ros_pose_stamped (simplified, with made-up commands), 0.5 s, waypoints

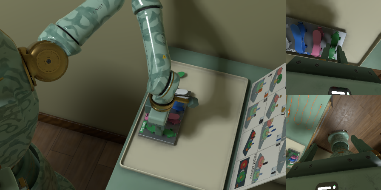R 449 17 277, 0 0 -100, 0 -100 0, 110. L 286 489 40, 0 0 -100, 70 -72 0, 23. Base. Camera 881 111 1096, -54 29 -79, 48 88 0
right_pose: {position: {x: 0.4490, y: 0.0170, z: 0.2769}, orientation: {x: 1.000, y: 0.000, z: -0.001, w: 0.000}}
right_gripper: {position: 0.1100}
left_pose: {position: {x: 0.2857, y: 0.4887, z: 0.0403}, orientation: {x: -0.927, y: -0.376, z: 0.001, w: 0.000}}
left_gripper: {position: 0.0234}
base: {forward: 0.0000, left: 0.0000, turn_left: 0.000}

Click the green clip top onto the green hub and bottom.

left_pose: {position: {x: 0.2675, y: 0.5099, z: 0.0691}, orientation: {x: -0.911, y: -0.412, z: -0.001, w: -0.002}}
left_gripper: {position: 0.0272}
